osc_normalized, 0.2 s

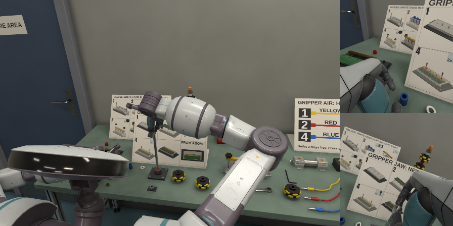R 733 8 243, 6 19 -98, 99 -15 3, 6, tips 25 38 133, 27 74 135, 9 56 79. L 738 195 33, 34 -43 -83, -79 -62 0, 18, tips 24 -31 133, 26 -85 135, 8 -54 93. Base. Camera -213 -334 798, 88 24 -41, 23 -97 -6

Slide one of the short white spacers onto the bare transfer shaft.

[0.000, 0.000, 0.000, 0.000, 0.000, 0.000, 1.00, 0.001, -0.008, 0.003, 0.000, 0.000, 0.000, 0.000, 0.000, 0.000, 0.000, 0.000, 0.000, 0.000, 0.000, 0.000, 0.69, 0.000, 0.000, 0.000, 0.000, 0.000, 0.000, 0.000, 0.000, 0.000, 0.000, 0.000, 0.000]
